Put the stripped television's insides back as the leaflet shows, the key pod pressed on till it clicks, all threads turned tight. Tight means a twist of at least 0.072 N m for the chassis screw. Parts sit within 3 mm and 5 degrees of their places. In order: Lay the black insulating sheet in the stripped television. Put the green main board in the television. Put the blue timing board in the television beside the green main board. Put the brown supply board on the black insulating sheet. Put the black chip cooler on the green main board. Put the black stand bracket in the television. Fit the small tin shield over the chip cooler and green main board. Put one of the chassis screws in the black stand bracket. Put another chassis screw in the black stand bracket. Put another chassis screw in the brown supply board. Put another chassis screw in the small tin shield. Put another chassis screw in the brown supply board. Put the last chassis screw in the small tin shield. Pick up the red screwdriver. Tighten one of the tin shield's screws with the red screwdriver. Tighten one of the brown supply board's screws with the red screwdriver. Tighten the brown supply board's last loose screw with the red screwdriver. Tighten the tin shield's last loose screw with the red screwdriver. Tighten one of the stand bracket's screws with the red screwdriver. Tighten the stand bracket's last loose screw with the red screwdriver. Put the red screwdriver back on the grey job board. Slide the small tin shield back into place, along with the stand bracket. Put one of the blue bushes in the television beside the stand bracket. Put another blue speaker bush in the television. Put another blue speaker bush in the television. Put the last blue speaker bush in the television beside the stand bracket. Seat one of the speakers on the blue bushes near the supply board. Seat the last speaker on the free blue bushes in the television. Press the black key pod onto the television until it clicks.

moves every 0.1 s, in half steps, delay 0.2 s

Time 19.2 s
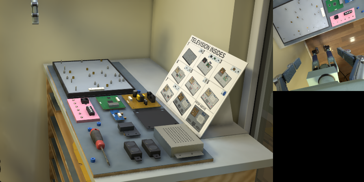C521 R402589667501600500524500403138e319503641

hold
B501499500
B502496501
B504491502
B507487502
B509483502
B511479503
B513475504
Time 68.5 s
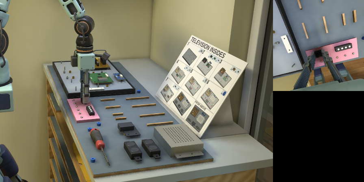C521 R457654628501600501531500405027e403514628

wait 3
R500490500
R500478500
R500460504
R503448510
R506440530
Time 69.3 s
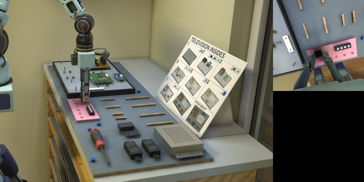C521 R457650628501600501531500405027e400512625

R510442551
R513458575498498502500e482504523
R515476593e493516547
R517492601e502524556
R517500599
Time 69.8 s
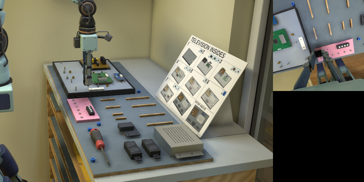C521 R460636642500600500532500405027e394511627

R517500601
R517500601
R517502599
R517506597
R514516591
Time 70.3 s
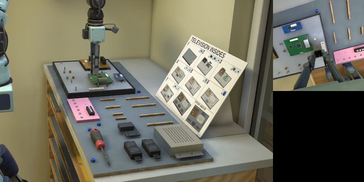C521 R464636670500600499532499405027e396520642

R513524577e512542549
R510532549
R503534520
R502524504
R500512500
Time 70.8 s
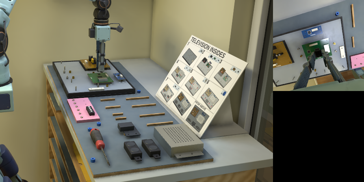C521 R467642689500600500532500405027e400530654

hold
R500502500
hold
hold
hold
hold
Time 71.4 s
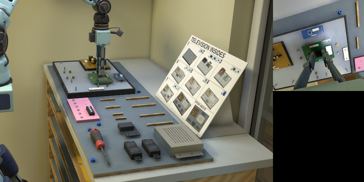C521 R467645690500600500532500405027e400530654

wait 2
R500502500
R498506500
R498510500
R500512500
R500512500
R500508500
hold
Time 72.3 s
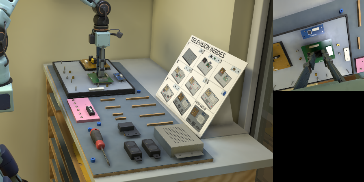C521 R467647690500600500532500405027e401531655

hold
R500500498500500500510
R500500498500500500509
hold
hold
hold
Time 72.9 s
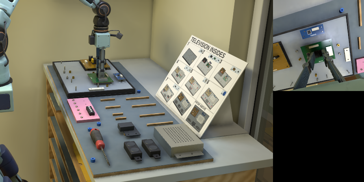C521 R467647690500600500532500405036e401531655

hold
R500490500
R502478500
R503466490
R506458473
R514464443
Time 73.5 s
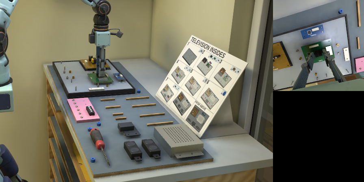C521 R467644689500600500532500405036e400529653

R524476416500500500509
R529490400e511474463
R529496394e514480465
R527500396
R529500396
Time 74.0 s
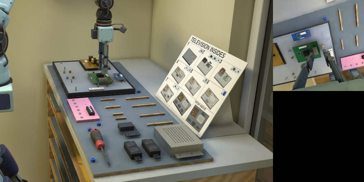C521 R473637669501600501532501405045e402521642

R529500396
R527500398
R529500398
R529500394e526496474
R529500394
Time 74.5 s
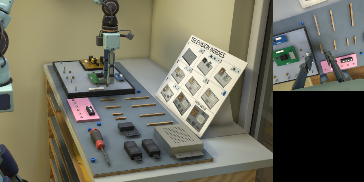C521 R481637640500600501532501405045e409518632

R529500396
R529500396
R529500396
R529500398
R529500396e538512471
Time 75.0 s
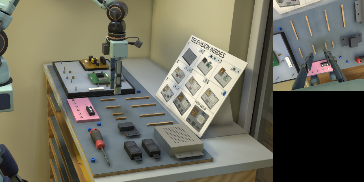C521 R489637608500600501532501405045e418518623

R529502396e540516473
R529504396
R527518404
R522532416
R514538449
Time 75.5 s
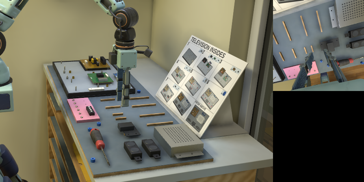C521 R497639579500600501532500405045e431523613

R506536477
R502524494
hold
R500502500
hold
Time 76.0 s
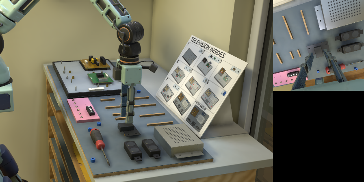C521 R499647572500600500532500405045e437527610

hold
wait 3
R500510500
R500520500
R498526500
R498524498
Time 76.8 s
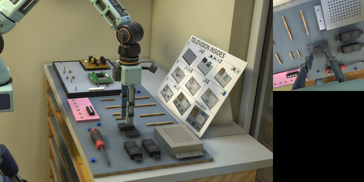C521 R499648572500600500532500405045e438528610

R500520498
R500516500
R500510502
hold
hold
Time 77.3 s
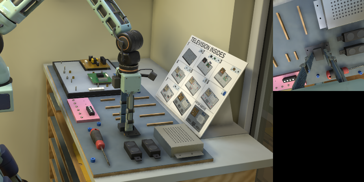C521 R499654572500600500532500405045e440530609

R502498500500500498482
hold
R500500500
hold
hold
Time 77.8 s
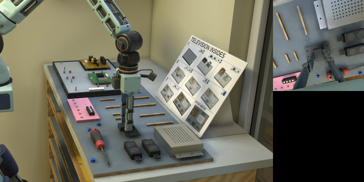C521 R499654572501600500532500405033e440530609

hold
R500500500500500500490
hold
hold
hold
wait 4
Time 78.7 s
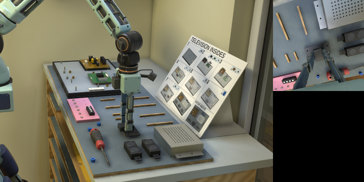C521 R499654572501600500532500405033e440530609

R500492500e497500510
R498478500e491494511
R496458506e478482508
R491440515e465470509
R479438540e449462518
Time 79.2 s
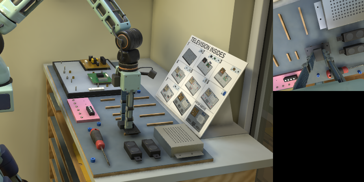C521 R499649572501600500532500405033e437528611

R464448565
R452468584498500502500
R446486592
R445496598
R445500598
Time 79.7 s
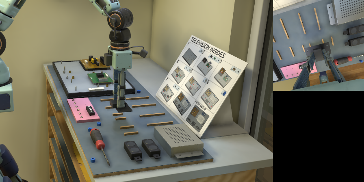C521 R489638591501600499532499405033e421518617

R447500596
R447500598e447486522
R447498596
R447498596
R445500596
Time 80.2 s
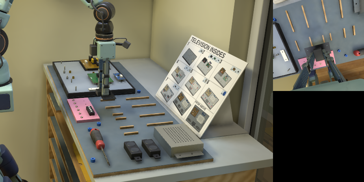C521 R474638618501600499532499405033e405512623

R445500598
R447498596
R447498596e465500520
R445500598e466504526
R445500598
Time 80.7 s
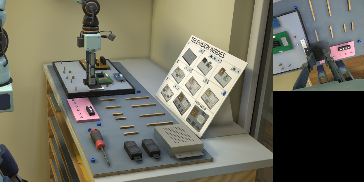C521 R459638645501600499532499405033e394511627

R447498596
R447498598
R447500596
R447500596
R447500596e473520540
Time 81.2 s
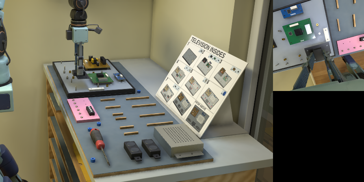C521 R443638672501600499532499405033e385513634

R447504596e471524544
R452514588
R461522573
R475524546
R489524519
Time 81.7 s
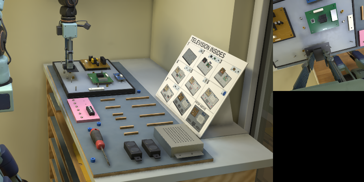C521 R430641696501600499532499405033e379520646

R496516504
R500506500
hold
hold
hold
hold
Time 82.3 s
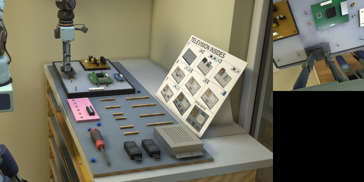C521 R428645699500600500532500405033e379522649

hold
R500502500
R500504502502500502500
R500506504
R502508502
R500510500
R500510500
R500508500
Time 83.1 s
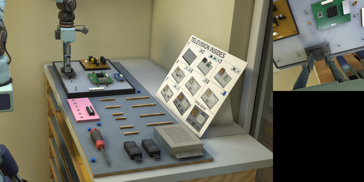C521 R428646699500600501532501405033e380523650

R500504500
hold
hold
R500502500502500502510
R500502500502500502509
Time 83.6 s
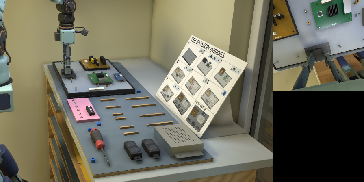C521 R428648699500600501532501405033e380523650

hold
hold
hold
hold
hold
R500500500500500500500
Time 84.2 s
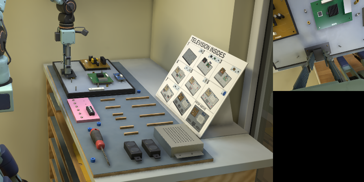C521 R428648699500600501532501405038e380523650

R500500500
hold
hold
R500490500
R500480500
R504466494
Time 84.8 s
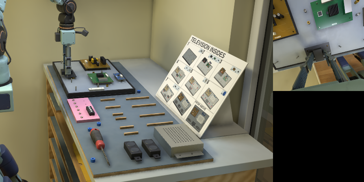C521 R428647700500600501532501405042e380523650

R513456483500498500503
R531460460500492500500
R550474436498486500506e520478467
R561486422500480500500e528482468
R564496417500474502506
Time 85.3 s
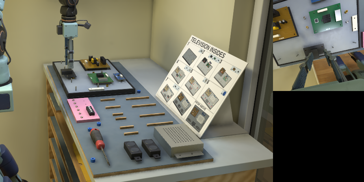C521 R435638691500600501537501407051e382517642

R566498411498472500500
R566500413498472500506
R564500415500472500500
R564500415500474500506
R566500415498474498500
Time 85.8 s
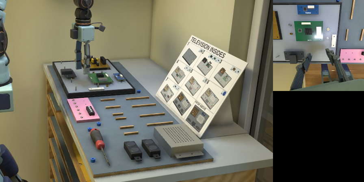C521 R453637667499600501560502420062e393513633

R566500415498472498506e535502485
R566500415498472500500e537504487
R566500415500474500506e541506485
R566500413500474498500
R564500413498472498506
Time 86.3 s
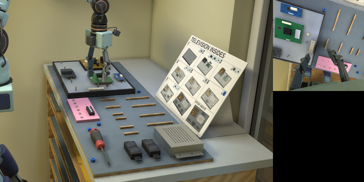C521 R472637643499600501578502438079e404514628

R564500415498472498500
R566502415500472498506
R566500413500472498500
R566500413500474498506
R566500415500474500500e553524478
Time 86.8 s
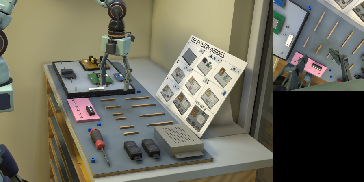C521 R491637617499600500593501463093e418517621

R568500415500472498506
R566500415500472498500
R566500411500474498506
R566502413500474498500
R566502415500472498506
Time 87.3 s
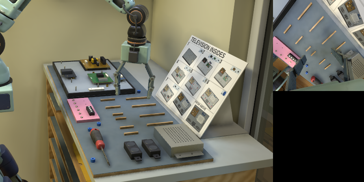C521 R508637595499600500599501486108e433525612

R566500413498472498500e551542456
R566500413500474498511e551546454
R566500415500474498500e548550448
R566502415500474498500e548558440
R566510415500474498500e548570436
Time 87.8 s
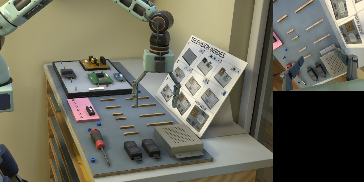C521 R526637571499600500599501513124e448538598

R562520417500476496500
R550536436500482496500
R535548457500490498500
R519542481
R508526493
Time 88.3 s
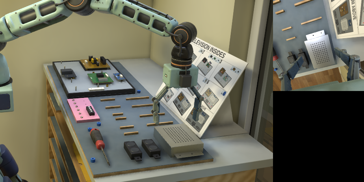C521 R541644552499600500595501531124e460558582

R502508500
R500506502500500498500
hold
hold
hold
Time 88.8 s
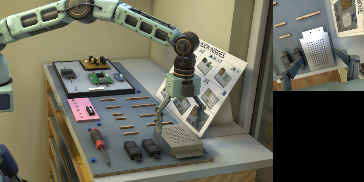C521 R542648552500600500595500532125e461560582

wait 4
R500510498
R498522498
R498528500
R500522500
R500512500
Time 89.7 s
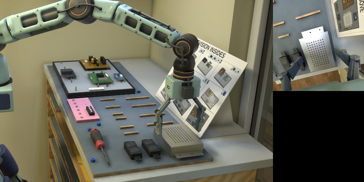C521 R541651551500600500595500532124e461561582

R500504500
hold
R500500500500500500479
R500500500
hold
hold
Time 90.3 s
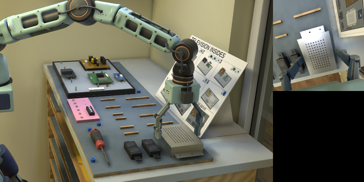C521 R541654552501600500595500532117e461562582

hold
hold
hold
R500500500500500502490
hold
R500500500500500500500
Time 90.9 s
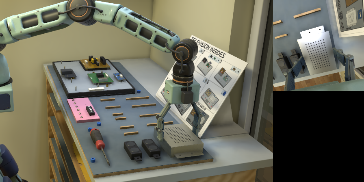C521 R541654552501600500595500532109e461562582

hold
hold
hold
R500490500
R500478500
R500452502
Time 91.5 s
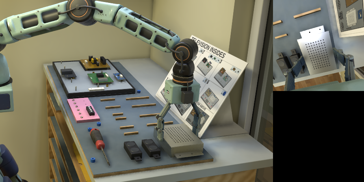C521 R541653552500600500595500532109e461562582

R497432508
R484426529
R472432552
R459452575e464428561
R450476590
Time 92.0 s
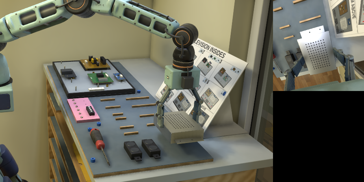C521 R538637558501600500595499531109e456549586

R447492596
R447496596
R447498598
R447498598
R447498598e457466549
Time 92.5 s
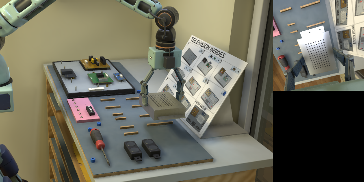C521 R525634581501600499595499531109e443532603

R449498596
R449498596
R447500596
R447500596
R447498598
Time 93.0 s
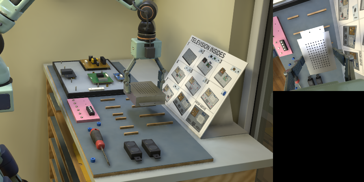C521 R511634608501600500595499531109e431523614

R449498598e463486537
R449498598e464490537
R447500598e466492532
R447498598
R447498596
